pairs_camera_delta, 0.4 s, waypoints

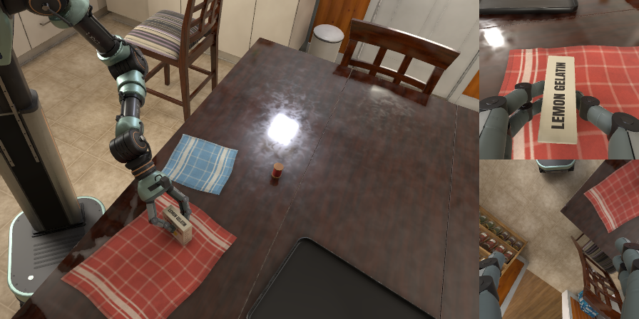R -470 73 438, -11 66 75, 93 -19 30, 126, tips 0 -75 146, 12 74 147, -12 74 147. L -165 166 962, 49 85 18, -68 50 -54, 25, tips 0 21 145, 12 -21 146, -12 -20 147. Camera 1812, 11 -66 -75

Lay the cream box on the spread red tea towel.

R: position x=+0 y=+1 z=+0 | L: position x=+0 y=+0 z=+0 rotation rx=-0.1 ry=-0.4 rz=+0.0 grip=-1 thumb thumb_x=+0 thumb_y=+1 thumb_z=+0 index index_x=+0 index_y=-1 index_z=+0 middle middle_x=+0 middle_y=-1 middle_z=+0
